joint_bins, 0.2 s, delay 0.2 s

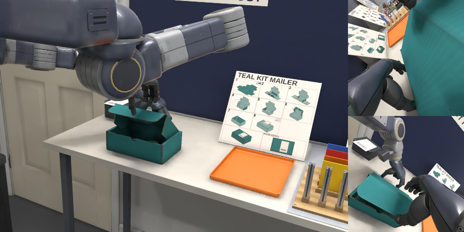R joints 22 101 -104 116 44 -80 104, 473 -40 987, 21 0 -98, 98 0 21, 68, tips 15 5 124, 21 88 125, 4 89 125, -12 89 121, -26 87 110. L joints 7 76 -88 35 114 -62 -69, 619 0 859, 1 1 -100, -9 100 1, 80, tips 15 1 124, 23 -94 125, 6 -94 125, -10 -40 66, -22 -39 60. Torso joints 572. Base. Camera -469 -616 1344, 85 41 -33, 45 -89 5

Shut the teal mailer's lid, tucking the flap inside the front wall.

130 126 128 109 144 146 108 182 128 128 128 128 128 128 128 128 128 128 128 128 128 128 128 128 128 128 128 128 128 128 213 128 128 128 128 128 128 128 128 128 128 128 128 128 128 128 128 128 128 128
